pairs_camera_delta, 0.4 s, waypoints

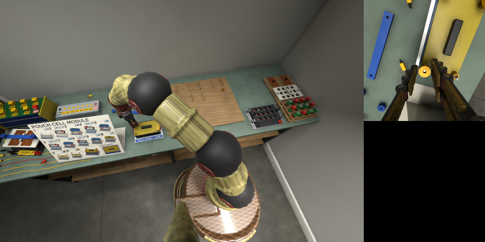R -323 12 939, 0 45 89, 49 78 -39, 31. Camera 942, 1 -45 -89

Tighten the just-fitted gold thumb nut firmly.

position x=+0 y=+0 z=+0 rotation rx=+0.0 ry=-23.5 rz=-47.0
